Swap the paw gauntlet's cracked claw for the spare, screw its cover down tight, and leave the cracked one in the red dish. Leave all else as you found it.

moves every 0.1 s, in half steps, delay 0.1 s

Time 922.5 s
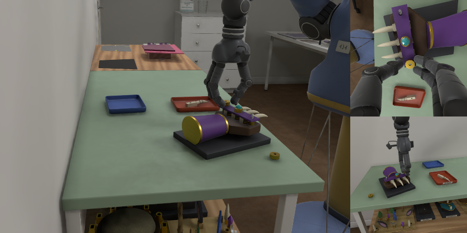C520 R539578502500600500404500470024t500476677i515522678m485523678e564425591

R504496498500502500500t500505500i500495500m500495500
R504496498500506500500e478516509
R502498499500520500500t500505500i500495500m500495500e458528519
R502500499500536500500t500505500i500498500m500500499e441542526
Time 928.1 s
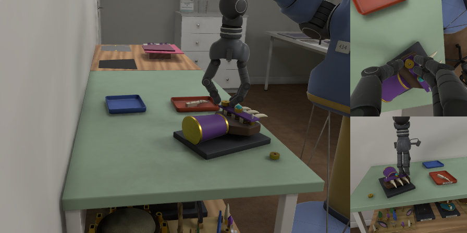C520 R537578502500600500600500504024t500476677i515522678m485522678e535452605

R504496498500398500500
R506496498500398500500e521474487
R506498498500398500500
R503496497500398500500e523472488
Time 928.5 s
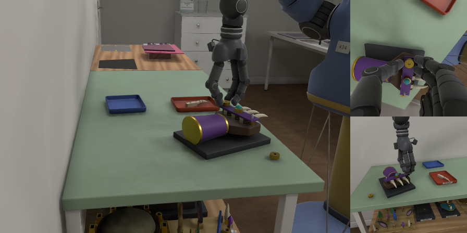C520 R538578501500600500570500572024t500476677i515522678m485522678e540446603

R504498498500398500500
R504498498500398500500e525474488
R504498500499400498500
R506496500499400498500e527474487
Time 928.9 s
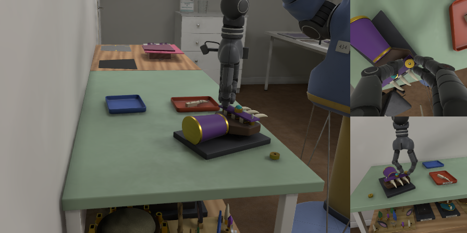C520 R538578501500600500501500600024t500476677i515522678m485522678e546440600

R504496500500398500500
R504496500500398500500
R504498500500398500500e528476484
R505500502500400500500
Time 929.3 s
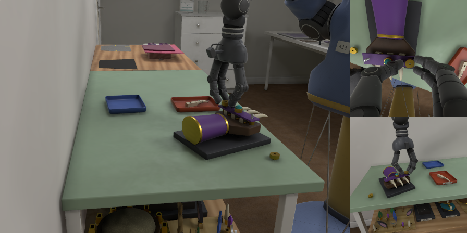C520 R539578501500600500432500574024t500476677i515522678m485522678e553433597

R503498503500400500500
R503498501499400498500e532476483
R503496501499402498500
R504496500500436500500
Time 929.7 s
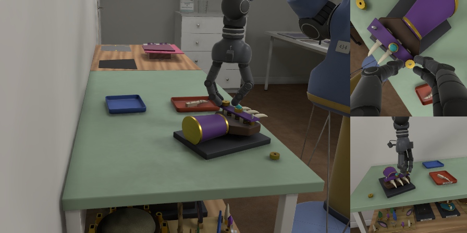C520 R539578502500600500400500508024t500476677i515522678m485522678e560427593

hold
R502498499500496500500
hold
R502498499
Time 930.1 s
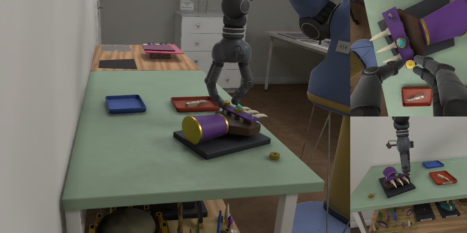C520 R539578502500600500401500489024t500476677i515522678m485522678e561426593

Rt500504500i500497500m500497500
R502498499500502500500t500505500i500495500m500495500e486510503
R502498499500506500500t500505500e478516509
R502498499500518500500t500505500i500495500m500495500e463528515
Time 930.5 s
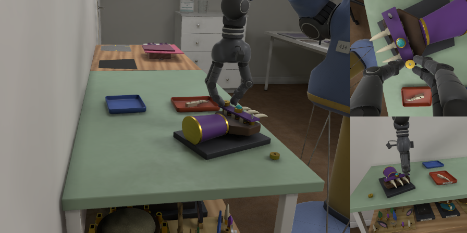C520 R539578502500600500400500491017t500480677i515519678m485520678e559428594

R504498498501532502500t500501500i500499500m500499500e449540523
R503500497501558502500t500505498i500497499m500496499e420570532
R503498497500586500500t500509496i500494497m500494497e422574532
R501498497500600500500t500511496i500492497m500491497
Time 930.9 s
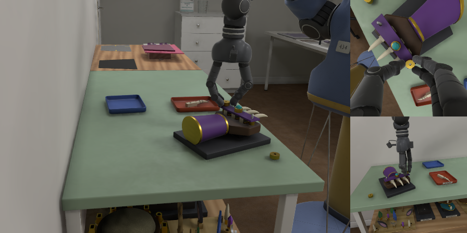C520 R539578501500600500405500532015t500481677i515518678m485519678e546439601

R501498497501600502500t500511496m500491497
R501498497501602502500i500493498
R502498499500602500500
R500498500500600500500e476530503
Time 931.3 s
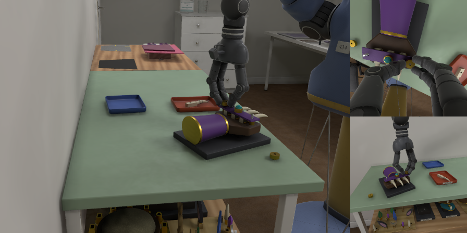C520 R538578501500600500453500588013t500482676i515517678m485518678e539447603

R500498500501600502500
R502498499501600502500
R502498499500600500500e477532503
R503498501500602500500
